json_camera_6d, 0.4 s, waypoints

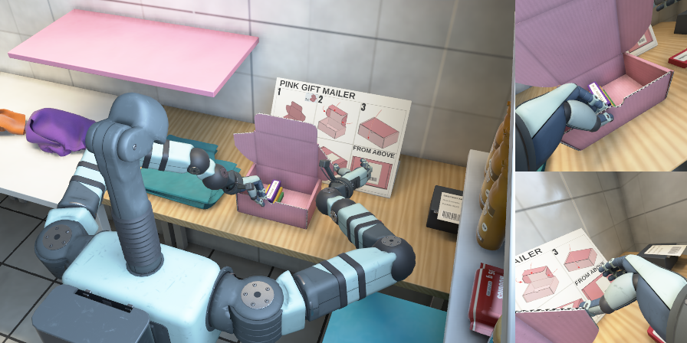R 259 -20 1471, -10 -40 91, 99 -13 4, 63, tips 13 2 105, 18 78 106, 4 79 106, -11 79 102. L 15 87 1511, 47 77 43, -37 62 -70, 0, tips 14 -32 104, 18 -42 105, 3 -42 105, -10 -42 102. Base. Camera 1920, -3 -76 -65
{"right": {"position": [0.259, -0.020, 1.471], "rotation": [-0.104, -0.905, -0.413, 0.990, -0.134, 0.045], "gripper": 0.063, "thumb": [0.013, 0.002, 0.105], "index": [0.018, 0.078, 0.106], "middle": [0.004, 0.079, 0.106], "ring": [-0.011, 0.079, 0.102]}, "left": {"position": [0.015, 0.087, 1.511], "rotation": [0.805, -0.168, -0.569, -0.365, 0.616, -0.698], "gripper": 0.000, "thumb": [0.014, -0.032, 0.104], "index": [0.018, -0.042, 0.105], "middle": [0.003, -0.042, 0.105], "ring": [-0.010, -0.042, 0.102]}, "base": [0.000, 0.000, 0.000]}

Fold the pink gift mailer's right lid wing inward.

{"right": {"position": [0.224, -0.016, 1.467], "rotation": [-0.129, -0.911, -0.392, 0.974, -0.191, 0.123], "gripper": 0.069, "thumb": [0.013, -0.003, 0.104], "index": [0.018, 0.078, 0.106], "middle": [0.004, 0.079, 0.106], "ring": [-0.010, 0.078, 0.102]}, "left": {"position": [0.015, 0.096, 1.517], "rotation": [0.808, -0.172, -0.564, -0.365, 0.607, -0.706], "gripper": 0.000, "thumb": [0.017, -0.060, 0.090], "index": [0.016, -0.026, 0.097], "middle": [0.004, -0.034, 0.100], "ring": [-0.010, -0.039, 0.101]}, "base": [-0.001, -0.001, 0.000]}
